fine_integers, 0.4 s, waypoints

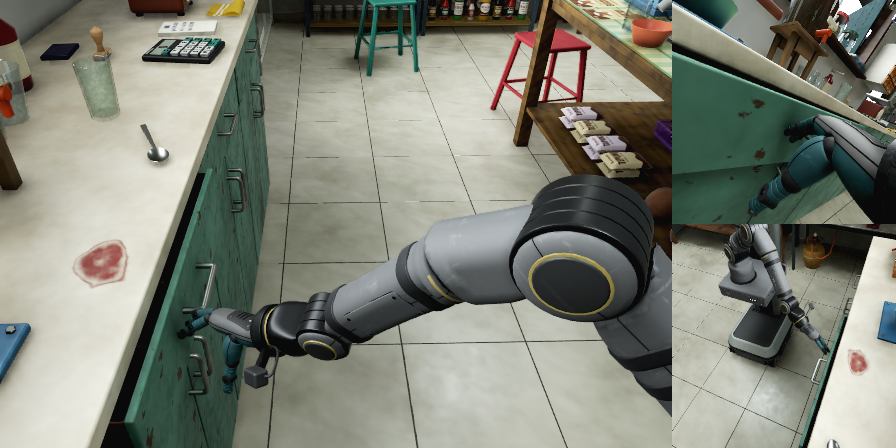R 337 532 59, -3 49 -87, 69 64 34, 81, tips 13 -10 103, 19 90 104, 3 90 105. Camera -151 370 653, 80 -3 -60, -4 -100 0
33681,53229,5916,-10473,-26419,-6817,8060,1268,-1036,10330,1864,8999,10389,340,8963,10528

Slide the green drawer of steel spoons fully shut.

33779,57425,5814,-10011,-26386,-7252,8060,1258,-1031,10331,1886,9123,10348,337,8961,10529
